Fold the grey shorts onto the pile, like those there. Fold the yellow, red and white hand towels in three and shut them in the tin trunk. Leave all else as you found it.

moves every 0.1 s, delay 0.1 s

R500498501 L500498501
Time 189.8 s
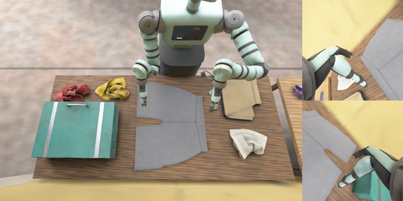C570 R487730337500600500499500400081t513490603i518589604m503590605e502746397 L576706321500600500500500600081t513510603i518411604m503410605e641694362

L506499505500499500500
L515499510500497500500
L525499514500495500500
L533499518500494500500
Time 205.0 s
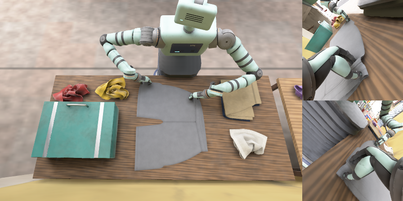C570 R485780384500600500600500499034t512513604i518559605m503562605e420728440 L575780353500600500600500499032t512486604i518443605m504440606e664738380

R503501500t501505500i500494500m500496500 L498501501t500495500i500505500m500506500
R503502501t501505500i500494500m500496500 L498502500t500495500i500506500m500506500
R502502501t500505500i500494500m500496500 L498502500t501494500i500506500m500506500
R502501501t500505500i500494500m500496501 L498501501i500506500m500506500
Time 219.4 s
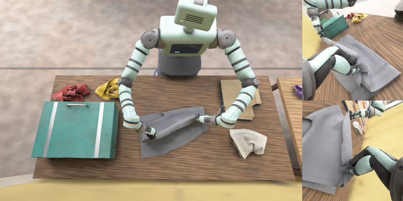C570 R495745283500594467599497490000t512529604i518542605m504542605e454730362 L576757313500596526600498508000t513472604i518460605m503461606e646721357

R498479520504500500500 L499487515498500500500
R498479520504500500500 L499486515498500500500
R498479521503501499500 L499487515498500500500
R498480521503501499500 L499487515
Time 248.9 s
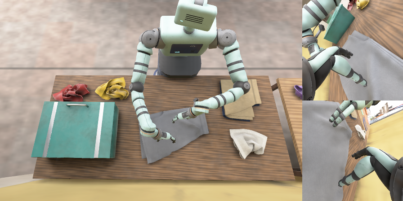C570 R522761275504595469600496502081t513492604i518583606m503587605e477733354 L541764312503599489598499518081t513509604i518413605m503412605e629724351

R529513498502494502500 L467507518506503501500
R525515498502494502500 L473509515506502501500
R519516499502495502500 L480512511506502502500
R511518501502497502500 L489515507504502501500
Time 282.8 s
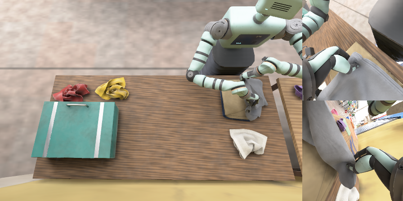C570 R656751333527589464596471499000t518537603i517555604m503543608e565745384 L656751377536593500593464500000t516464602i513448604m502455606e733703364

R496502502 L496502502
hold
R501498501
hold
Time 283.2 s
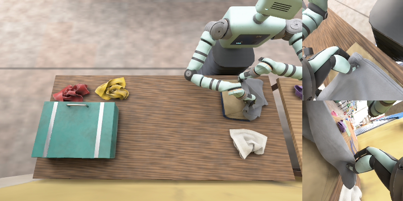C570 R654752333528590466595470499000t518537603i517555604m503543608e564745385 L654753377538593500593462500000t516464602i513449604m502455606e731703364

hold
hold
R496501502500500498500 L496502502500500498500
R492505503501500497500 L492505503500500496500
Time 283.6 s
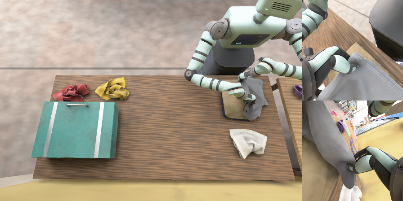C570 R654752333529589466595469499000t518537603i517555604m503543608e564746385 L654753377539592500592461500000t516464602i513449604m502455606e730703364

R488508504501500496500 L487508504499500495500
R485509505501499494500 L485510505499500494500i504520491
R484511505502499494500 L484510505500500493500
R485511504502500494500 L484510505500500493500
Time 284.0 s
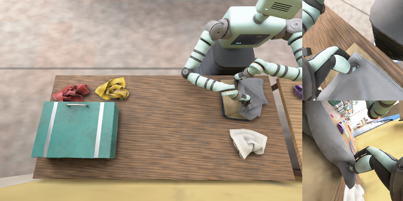C570 R648757335537588468592461500000t518537603i517555604m503543608e559750392 L648758378547588500588453500000t516464602i513449604m502455606e719703362

R485511503502500494500 L485511504500500494500e473506499
R486511503502499494500 L486511503499500493500e473507500
R486511503502499493500 L485511503499500493500e471504502
R485511503501499493500 L485511504500501492500
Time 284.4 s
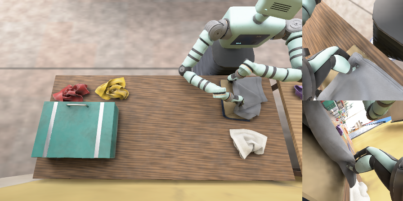C570 R641763336545584471588452499000t518537603i517555604m503543608e556755400 L641763379557582500582443500000t516465602i513449604m502455606e706704362

R486510503501499494500 L486510504500500492500
R488510502501499494500 L487510503499500493500
R491508501501500495500 L490508502500500495500
R493505501501500497500 L494505501500500497500
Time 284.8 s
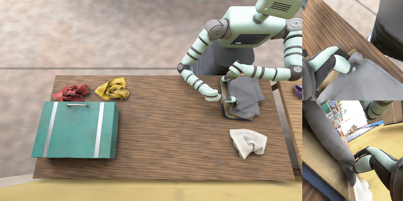C570 R636767336553580473583444499000t518537603i517555604m503543608e555759406 L636768380566575500575434499000t516465602i513449604m502455606e694705365

L497501501
L499499501499500500500
hold
hold
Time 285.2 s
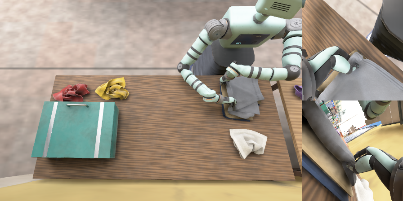C570 R635768336554580473583444500000t518537603i517555604m503543608e555759407 L635769380567574499574433499000t516465602i513449604m502455606e693705365

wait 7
R500499501 L501499501
Rt498520489i500490497m501489493 Lt500480490i504516494m502509495
Rt496500498i500499499m500505497 Lt498499499i504503499m501496499
Rt495482502i501506501m500516498 Lt496516502i503491501m501485500
Rt494477502i501507501m500518498 Lt495520502i501487501m500487499
Rt495477501i501508501m500518498 Lt496520501i501487500m501484498
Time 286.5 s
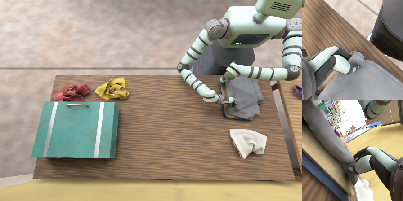C570 R635768336554580473583444499013t515529603i517559604m503552605e555759407 L635769380567574499574433500014t515472604i517445605m503446606e693705365

Rt498488500m500512499 Lt498511500i500493500m500492499
Rt499497500i500501500m500504500 Lt500503500i500499500m500496500
Rt500501500m500499501 Lm500498501
Lm500498501
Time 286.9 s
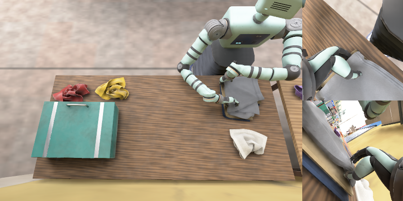C570 R635768336554580473583444499039t512514604i518564605m503566605e555759407 L635769380567574499574433500037t512486604i518436605m503437605e693705365

Lt500499500
hold
hold
R500497501 L500498501
R499496502 L499496501
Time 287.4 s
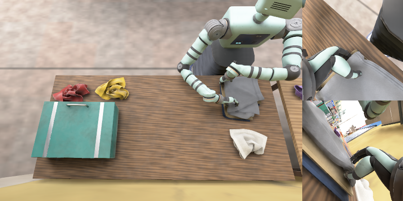C570 R634768336554580473583444499036t512515604i518564605m503564605e555759407 L635769380567574499574433500036t513485605i518437605m503437605e693705365

R499495502 L498495501
R499495502 L497495501m500501500
R499494502 L497496501
R498495503 L498496501
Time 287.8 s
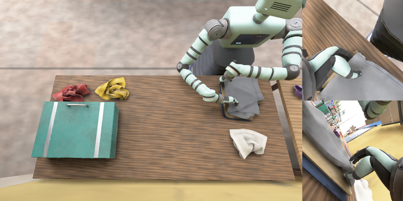C570 R634766337554580473583444499036t512515604i518564605m503564605e554758407 L633767380567574499574433500036t513485604i518437605m503436605e691704365

R498495503 L498495501
R499495502 L498494501
R497492503 L496493501
R495489504 L493490501
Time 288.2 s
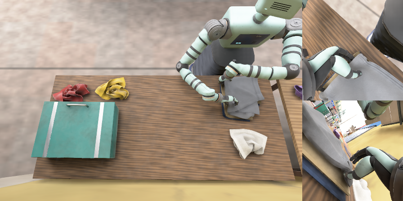C570 R632764338554580473583444499036t512515604i518564605m503564605e552758407 L632765380567574499574433500036t513485604i518437605m503437605e690702366

R494488504 L492489501
R493488504 L492489501
R493488505 L492488501500500500500
R494487505 L492488501
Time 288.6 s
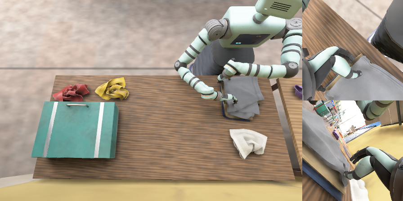C570 R629760339554580473583444499036t512515604i518564605m503564605e550756408 L628761380567574499574433500036t513485604i518437605m503437605e687700367

R494487504 L492489501
R494488504 L493489501
R496492503 L495492501
hold
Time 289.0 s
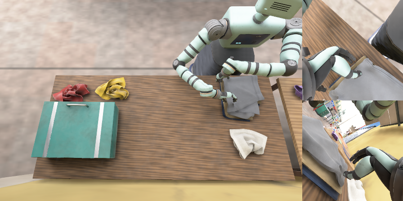C570 R626756340554580473583444499036t512515604i518564605m503564605e546753409 L624757380567574499574433500036t513485604i518437605m503437605e684697368

hold
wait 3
R502498501 L502498501
hold
hold
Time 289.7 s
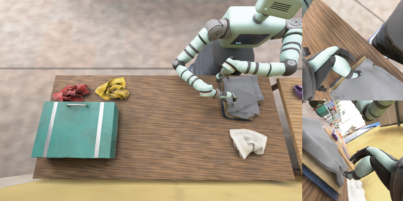C570 R626755340554580473583444499036t512515604i518564605m503564605e546753409 L624757380567574499574433500036t513485604i518437605m503437605e684697368

hold
R501492498500500503500t500495500i500505500m500505500 L509490497500500503500t500504500i500495500m500496500
R500485494501499507500t500492500i500508500m500508500 L518480493500500506500t500508500i500491500m500491500
R501480490502499510500 L526472488500500509500t500508500
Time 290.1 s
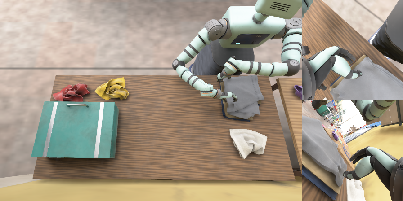C570 R626753339551582474585448500043t512512604i518567605m503567605e545749405 L628753379563577499577437499042t512488605i518433606m503433605e690695366

R502477488502499512500 L531468485500500510500
R502476487502499513500m500502500 L533468484500500511500e551497492
R501477487501499513500 L533470484500500511500
R501480487501500512500 L534474483500500510500
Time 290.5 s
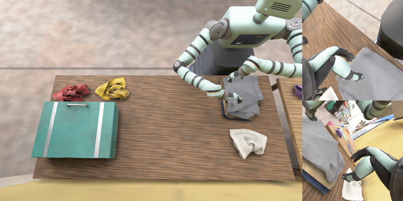C570 R626744333534591478594465500052t512507604i518571605m503572605e545735393 L641740371549587499587451499053t512493605i518428605m503428605e712692362

R501481488502501511500 L535476483500499510500
R502483489502503509500 L536479482500497510500
R502484489501505506500 L537481481500496510500
R502485488501506505500 L537482480500496510500
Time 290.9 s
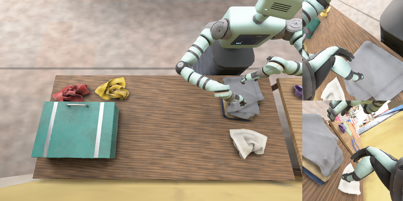C570 R626737327521596479597477495052t512507604i518571605m503572605e547725385 L656731363534594500594466503053t512493605i518428605m503428605e734693365

R503485488501506505500 L537482480499496510500
R503486489501506505500 L538483479499496509500
R503487489502506505500 L539485479499496509500e536512519
R504488489502506505500 L539486478499496510500
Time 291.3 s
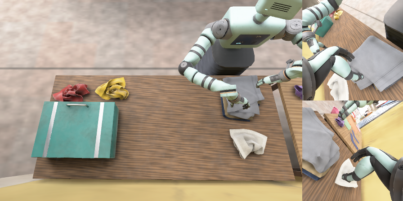C570 R626732322512597481598485485052t512507604i518571605m503572605e551717380 L672725353519598501598481509053t512493605i518428605m503428605e753697373

R505489489501506505500 L539488477499496510500
R504491490501506505500 L538491478499496509500
R503492491501505504500 L535493481499496508500
R502494493500504504500 L528494485499497506500
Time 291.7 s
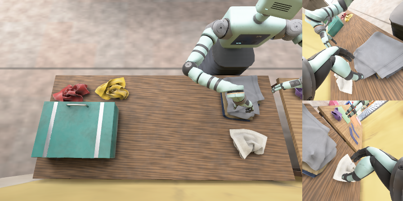C570 R628728317503598482597493477052t512507604i518571605m503572605e555712376 L688721343504600500599496515053t512493605i518428605m503428605e766701383

R502496496500503503500 L520496489499498504500
R501497499 L510498494500499502500
hold
L499498501500500500500
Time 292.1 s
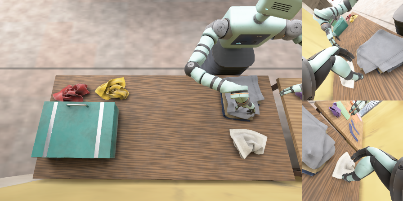C570 R628727315500598483596495474052t512507604i518571605m503572605e557710375 L694720339500600500599500517053t512493605i518428605m503428605e768702385

hold
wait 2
L499499501
R499499501 L498499501
hold
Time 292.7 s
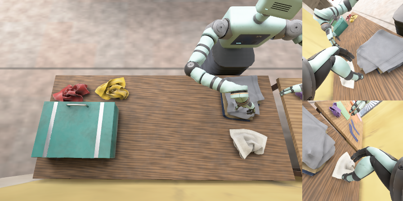C570 R628727315500598483596495474052t512507604i518571605m503572605e557710375 L693720339500600500599500517053t512493605i518428605m503428605e768702385

hold
hold
R502502498500499500500t500506500i500494500m500495500 L499503493498502500500t500494500i500505500m500505500
R504506493499498500500 L499508483496503500500
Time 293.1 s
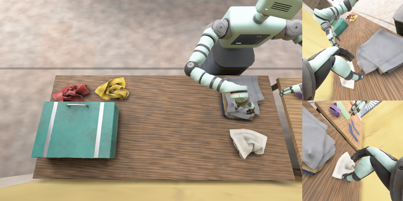C570 R628728315500598483597495475050t512508604i518571605m503571605e557711374 L693721338500600499599500515051t512492605i518429605m503429605e767703384

R505511489499497501500t500506500m500495500 L499514474495504499500m500505500
R506514487498496501500t500501500i500499500m500499500 L498518469494506499500t500499500m500502500
R507515487498496501500t501509499i500494499m500497499 L497520469493506499500t501492499i500506499m500503499
R507516489498496501500t500501500i500498500m500498500 L497520470493506499500t500499500i500502500m500502500
